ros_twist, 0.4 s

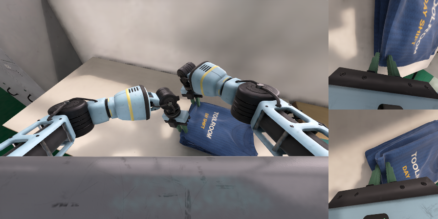R 557 -181 885, -14 -37 -92, -44 -81 39, 16. L 393 -90 885, -16 -41 -90, -42 -80 43, 22. Base. Head 0 52. Camera 91 0 1433, 62 0 -79, 0 -100 0

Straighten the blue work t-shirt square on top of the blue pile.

right_twist: {linear: {x: 0.006, y: 0.015, z: 0.006}, angular: {x: 0.14, y: -0.06, z: 0.00}}
right_gripper: {position: 0.024}
left_twist: {linear: {x: 0.007, y: 0.018, z: 0.008}, angular: {x: 0.07, y: -0.02, z: 0.00}}
left_gripper: {position: 0.022}
cmd_vel: {linear: {x: 0.000, y: 0.000}, angular: {z: 0.000}}
head: {pan: 0.00, tilt: 0.00}
